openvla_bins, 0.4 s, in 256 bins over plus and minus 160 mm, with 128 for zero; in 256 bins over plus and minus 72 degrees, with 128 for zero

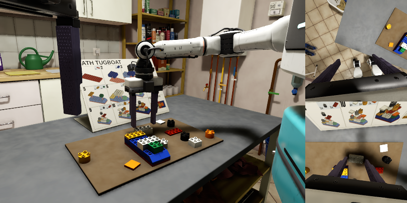R -33 77 730, -2 97 26, 87 -11 48, 70. L -138 23 219, -3 96 26, 32 -24 92, 128. Base. Camera 318, 3 -97 -26

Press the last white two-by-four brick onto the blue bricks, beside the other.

128 134 130 128 128 128 138 128 128 128 128 128 128 255 128 128 128
